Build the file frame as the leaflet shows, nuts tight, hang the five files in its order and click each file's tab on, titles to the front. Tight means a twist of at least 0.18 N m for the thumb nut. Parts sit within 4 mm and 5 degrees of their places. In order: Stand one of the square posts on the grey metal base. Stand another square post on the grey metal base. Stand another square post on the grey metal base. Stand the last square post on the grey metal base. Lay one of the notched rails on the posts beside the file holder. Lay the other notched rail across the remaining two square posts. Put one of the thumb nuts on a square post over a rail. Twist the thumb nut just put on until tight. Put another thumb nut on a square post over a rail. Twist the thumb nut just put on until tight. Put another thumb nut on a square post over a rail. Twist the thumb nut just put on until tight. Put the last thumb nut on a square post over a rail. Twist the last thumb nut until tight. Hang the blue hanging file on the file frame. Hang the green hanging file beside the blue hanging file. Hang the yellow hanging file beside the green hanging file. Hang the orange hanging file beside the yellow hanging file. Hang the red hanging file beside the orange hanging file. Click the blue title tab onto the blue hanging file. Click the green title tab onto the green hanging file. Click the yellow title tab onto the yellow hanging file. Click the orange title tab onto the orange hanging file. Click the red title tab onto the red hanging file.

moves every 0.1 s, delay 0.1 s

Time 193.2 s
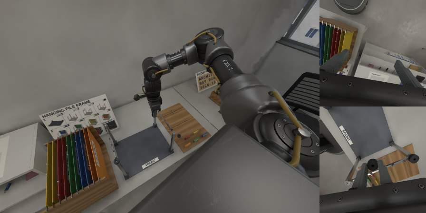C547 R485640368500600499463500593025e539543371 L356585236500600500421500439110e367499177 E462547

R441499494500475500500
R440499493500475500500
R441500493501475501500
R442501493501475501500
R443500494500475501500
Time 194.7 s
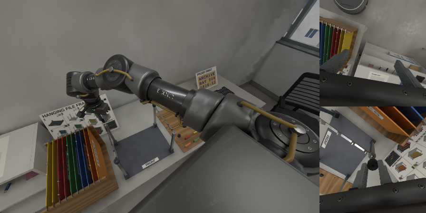C547 R418643361500600500402500520025e472551335 L356585236500600500421500439110e367499177 E462547

hold
R500501499
R500503499
R501505499
R501505499
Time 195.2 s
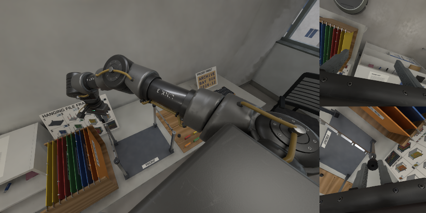C547 R418644360500600500402500520025e472552335 L356585236500600500421500439110e367499177 E462547

R501505498
R500505498
R500505498
R500506498
R500505498
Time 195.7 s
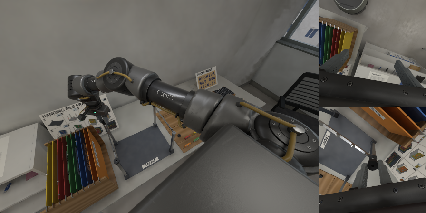C547 R418646360500600500402500520025e472554335 L356585236500600500421500439110e367499177 E462547

R500504499
R500504501
R501504501
R501504500
R500504500
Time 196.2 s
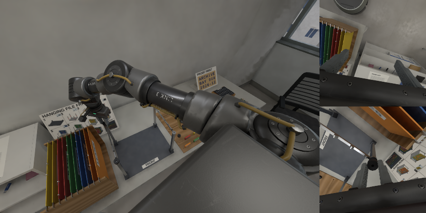C547 R418649359500600500402500520025e472555335 L356585236500600500421500439110e367499177 E462547

R500504500
hold
hold
R500500500
hold
hold
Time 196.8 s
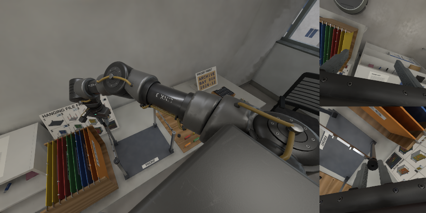C547 R418649359500600500402500520025e471556334 L356585236500600500421500439110e367499177 E462547

hold
R501500500
hold
R501500500500508500500
R501500500500529500500
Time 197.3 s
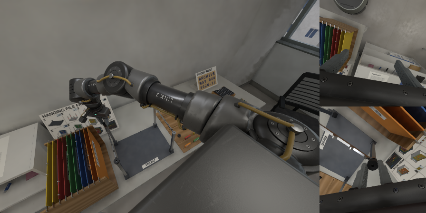C547 R418649359500600500404500527025e472556334 L356585236500600500421500439110e367499177 E462547

R501500500500548500500
R500500500500557500500
R500500500500558500500
R501500500500558500500e497509494
R501500500500558500500e499504497
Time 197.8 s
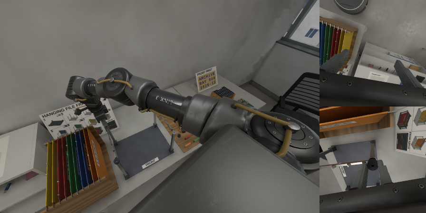C547 R418649359500600500460500592025e470561332 L356585236500600500421500439110e367499177 E462547

R500500500500558500500e499501499
R500500500500558500500e499501499
R500500500500558500500e500499501
R500500500501558500500e501499501
R501500500501558500500e500501501
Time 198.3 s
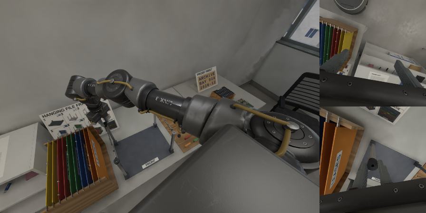C547 R418649359500600500557500582025e470562332 L356585236500600500421500439110e367499177 E462547

R501500500500558500500e500502499
R501500500500559500500e500499501
R500500500500558500500e500499500
R500500500500559500500e499500499
R500500500500558500500e499501498
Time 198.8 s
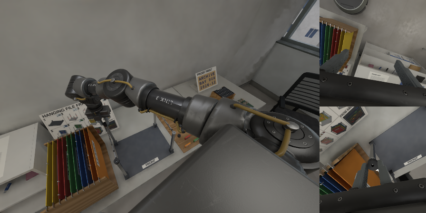C547 R418649359500600500599500484024e470562331 L356585236500600500421500439110e367499177 E462547

R501500500500558500500e500501500
R501500500500558500500e500501500
R501500501500559500500e500500500
R501500500500558500500e499501500
R500500500500558500500e499500499
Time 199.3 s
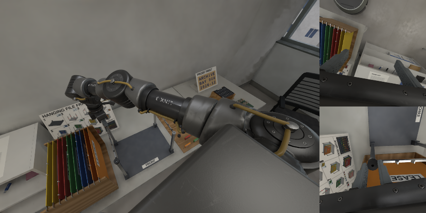C547 R418649359500600500547500412024e470562331 L356585236500600500421500439110e367499177 E462547

R500500500500558500500e500499501
R500500500500558500500e500499501
R501500500500558500500e500501501
R501500500500558500500e499501500
R501500500500558500500e500500501
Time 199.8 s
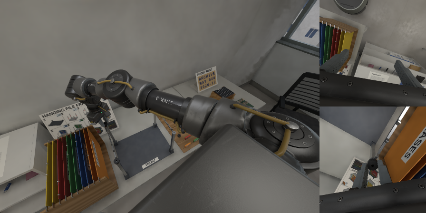C547 R418649359500600500450500414024e470562331 L356585236500600500421500439110e367499177 E462547

R501500500500558500500e497503497
R501500500500549500500e496505495
R500500500500529499500e497501494
hold
hold
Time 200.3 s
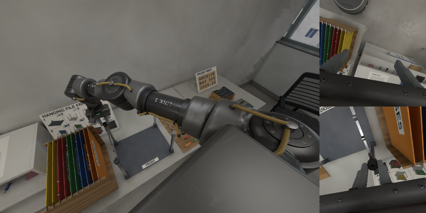C547 R418649359500600500407500463024e469563330 L356585236500600500421500439110e367499177 E462547

R501500500501500500500
hold
hold
R501500501500478500514
R501500500500455500509
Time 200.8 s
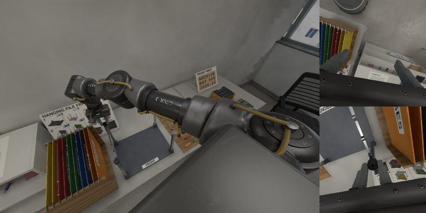C547 R418649359500600500411500454024e470562331 L356585236500600500421500439110e367499177 E462547

R501500500500443500500
R500500500500442500500
R500500501500442500500
R500499500500442500500e500494501
R501500500500442500500e500498501
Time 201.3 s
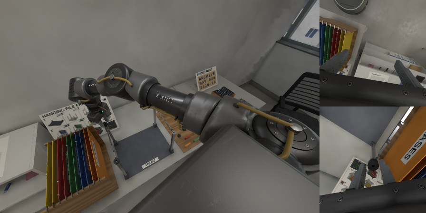C547 R418649359500600500502500400033e472557334 L356585236500600500421500439110e367499177 E462547

R500500500500441500500e500499499
R500500500501442500500e500499500
R500499500500442500500e500500499
R500500500500442500500e500500500
R500500500500442500500e500500500
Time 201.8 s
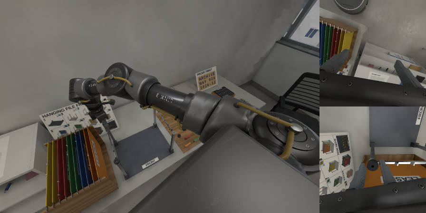C547 R418650359500600500581500442033e471557334 L356585236500600500421500439110e367499177 E462547

R500499500500442500500e501498500
R500499501500441500500e500500500
R500500500500442500500e500501499
R501501500500443500500e500500501
R500500500500442500500e500499500
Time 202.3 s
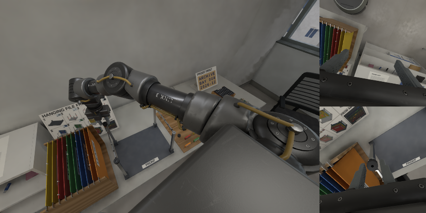C547 R418650359500600500593500538033e472557334 L356585236500600500421500439110e367499177 E462547

R500500500500441500500e500500500
R500499500500441500500e500501500
R501500500500442500500e501501501
R501500500499442500500e500499501
R500500500499441500500e499499500
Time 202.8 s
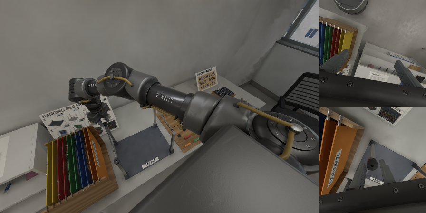C547 R418650359500600500515500599033e472557334 L356585236500600500421500439110e367499177 E462547

R500500500500442500500e500500500
R500500500500441500500e500501499
R501500500500443500500e500500501
R500500500500441500500e500499500
R500500500500441500500
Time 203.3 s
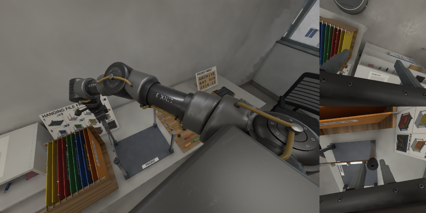C547 R418650359500600500424500565033e472556334 L356585236500600500421500439110e367499177 E462547

R500500500500445500500
R501499500500465500500
hold
hold
hold
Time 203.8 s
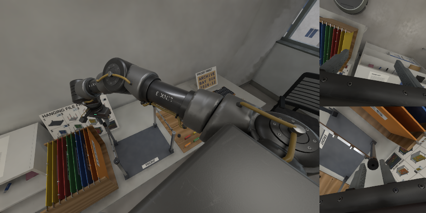C547 R418649359500600500402500518033e472553335 L356585236500600500421500439110e367499177 E462547

R500500500499523500481
R500500500500546500500e499515497
R500500500500558500500
R500500500500559500500
R500500500500559500500
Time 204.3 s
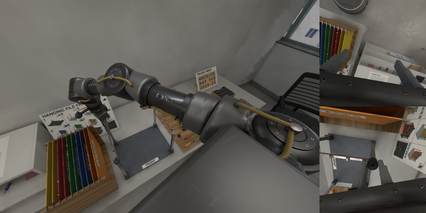C547 R418649359500600500446500584026e471559333 L356585236500600500421500439110e367499177 E462547

R501500499500558500500
R501501500500558500500e498507496
R500501500500558500500e499503497
R500501500500558500500e499501499
R500500500500558500500e499501500
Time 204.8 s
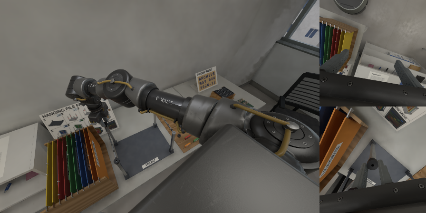C547 R418650359500600500534500594026e470562332 L356585236500600500421500439110e367499177 E462547

R500501500500559500500e500500501
R500501500500558500500e499501500
R500501500500559500500e499502498
R501501501500559500500e499501500
R501501501500559500500e500500501
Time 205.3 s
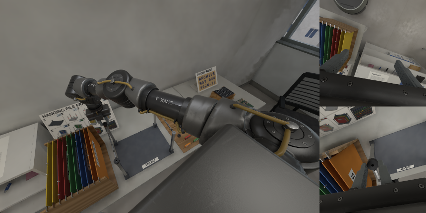C547 R418650359500600500600500508026e470562331 L356585236500600500421500439110e367499177 E462547

R501501501500558500500e500501501
R500501500500559499500e499500497
R500501500500559499500e499498498
R501501500500559499500e500499499
R501501500500559500500e500501501
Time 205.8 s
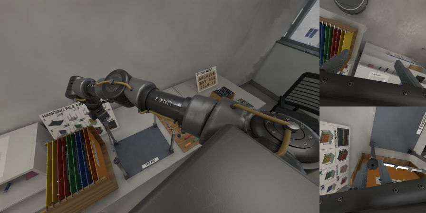C547 R418650359500600500566500425026e470562331 L356585236500600500421500439110e367499177 E462547

R501501500500558500500e500501501
R501501500500559500500e499502499
R501501500500559500500e499503498
R501501500500558500500e499502500
R501501500500558500500e500500501
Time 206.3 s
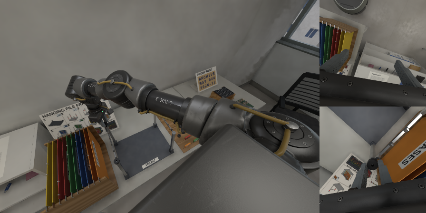C547 R418650359500600500470500404026e470562331 L356585236500600500421500439110e367499177 E462547

R501501500500559500500e500500501
R501501500500559500500e498502498
R501500500500555500500e496506494
R501500500500537499500e496504493
hold
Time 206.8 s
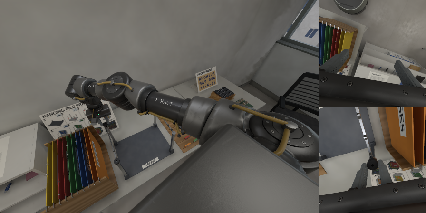C547 R418649359500600500406500467026e469563330 L356585236500600500421500439110e367499177 E462547

hold
R501500500500500500500
hold
hold
hold
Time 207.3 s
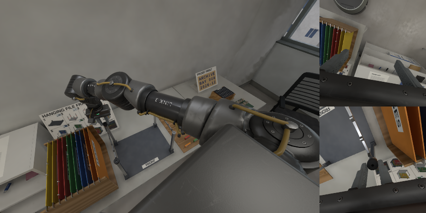C547 R418649359500600500405500468026e469563330 L356585236500600500421500439110e367499177 E462547

R500500500500477500515
R500500500500455500507
R501500500500443500500
R501500500500442500500
R501500500500442500500
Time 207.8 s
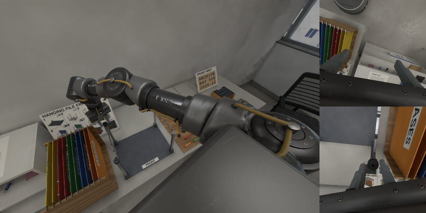C547 R418650359500600500459500409033e471559333 L356585236500600500421500439110e367499177 E462547

R500500500500442500500
R500499500500442500500e501495501
R500499500500442500500e500499500
R501500500500442500500e500503500
R500500500500441500500e500500499
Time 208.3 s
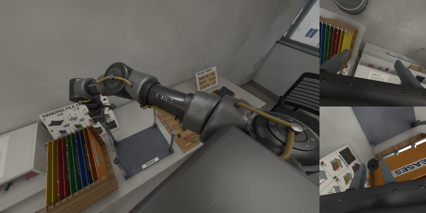C547 R418650359500600500547500412033e472557334 L356585236500600500421500439110e367499177 E462547

R500500500500441500500e500500499
R500500500500442500500e500500499
R500500500500442500500e501500500
R500500500500441500500e501499500
R500500500500441500500e501499500
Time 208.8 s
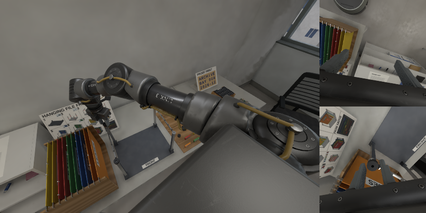C547 R418649359500600500600500505033e471557334 L356585236500600500421500439110e367499177 E462547

R501499500500442500500e501499501
R501500500500442500500e501502500
R500500500500442500500e501501499
R500500500500441500500e500500500
R500500500500441500500e500499501
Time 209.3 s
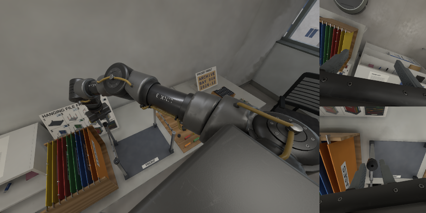C547 R418650359500600500548500588033e472557334 L356585236500600500421500439110e367499177 E462547

R500500500500442500500e501499501
R500500500499442500500e500500499
R500499500499442500500e500500499
R501500500500442500500e500500501
R501500500500441500500e502500500
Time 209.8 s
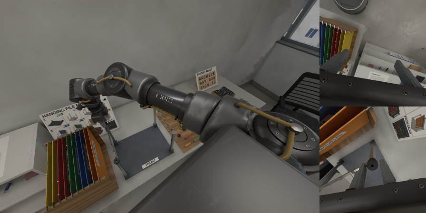C547 R418650359500600500458500591033e472556334 L356585236500600500421500439110e367499177 E462547

R500500501500442500500e499498500
R500500500500442500500e501497500
R500500499500445500500
R501500500500464500500
R501500500
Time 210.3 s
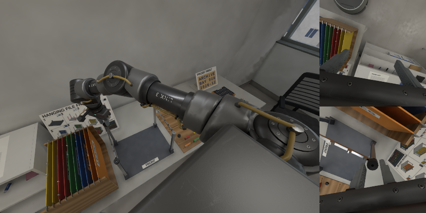C547 R418650359500600500402500521033e472554334 L356585236500600500421500439110e367499177 E462547

hold
hold
hold
R500500500500523500481
R500500500500546500500
R500500500500558500500
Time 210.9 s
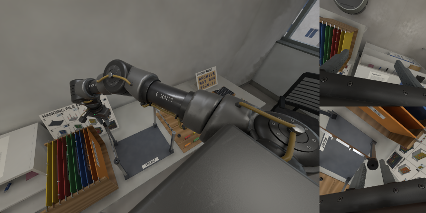C547 R418650359500600500408500539033e472556334 L356585236500600500421500439110e367499177 E462547

R500500500500559500500
R500500500500558500500
R501500500500558500500
R501500499500559500500e498507496
R500500500501559500500e500501499
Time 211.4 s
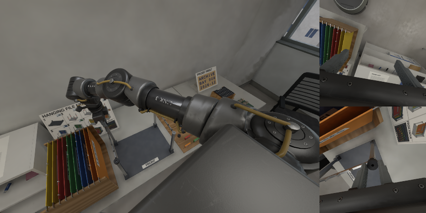C547 R418650359500600500486500599026e470562331 L356585236500600500421500439110e367499177 E462547

R500500500500559500500e500499501
R500500500500558500500e500500500
R500500501500559500500e500501499
R500500501501559500500e500500500
R500500501501560500500e500500500
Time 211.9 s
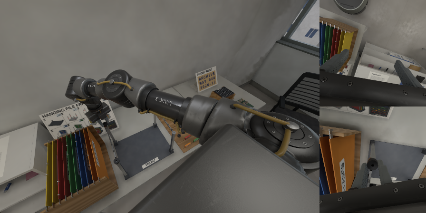C547 R418650359500600499578500563026e470562331 L356585236500600500421500439110e367499177 E462547

R501500501500559500500e500501501
R501500501500559500500e500500501
R501500500500559499500e499499498
R501500500500559499500e499500497
R501500500500559499500e499500498
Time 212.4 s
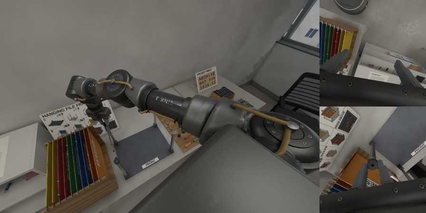C547 R418650359500600500594500465026e470562331 L356585236500600500421500439110e367499177 E462547

R501500500500559500500e500502500
R501500500500559500500e500502499
R501500500500560500500e499502498
R501500500500560499500e499498498
R501500500500559500500e500500501
